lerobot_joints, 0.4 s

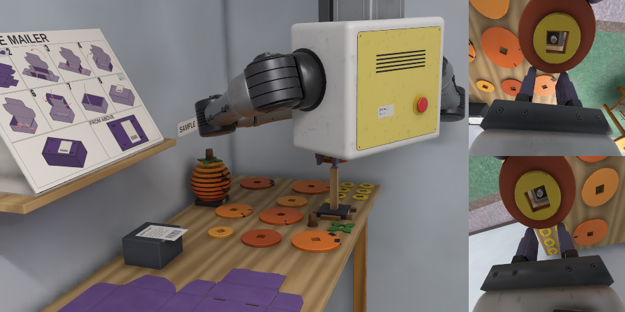R joints 34 62 -46 133 72 -97 -56, 349 -276 189, -4 8 -100, 90 44 0, 36. L joints 72 -7 -94 105 68 -90 49, 297 -170 188, 4 -8 -100, -90 -44 0, 37. Torso joints 391. Base. Camera -807 913 592, 80 -55 -24, -57 -82 -5
{"right_j1.pos": 34.4, "right_j2.pos": 62.0, "right_j3.pos": -46.3, "right_j4.pos": 133.2, "right_j5.pos": 71.8, "right_j6.pos": -96.7, "right_j7.pos": -55.9, "right_grip.pos": 39, "left_j1.pos": 71.6, "left_j2.pos": -7.3, "left_j3.pos": -93.9, "left_j4.pos": 105.3, "left_j5.pos": 68.0, "left_j6.pos": -90.0, "left_j7.pos": 49.0, "left_grip.pos": 39, "t1.pos": 391.1, "forward.pos": 0.0, "left.pos": 0.0, "turn_left.pos": 0.0}

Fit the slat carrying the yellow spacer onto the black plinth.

{"right_j1.pos": 32.2, "right_j2.pos": 61.5, "right_j3.pos": -47.2, "right_j4.pos": 132.7, "right_j5.pos": 69.9, "right_j6.pos": -94.3, "right_j7.pos": -55.2, "right_grip.pos": 38, "left_j1.pos": 70.3, "left_j2.pos": -6.9, "left_j3.pos": -95.3, "left_j4.pos": 104.5, "left_j5.pos": 66.3, "left_j6.pos": -88.1, "left_j7.pos": 47.3, "left_grip.pos": 39, "t1.pos": 391.1, "forward.pos": -0.1, "left.pos": 0.0, "turn_left.pos": 0.0}
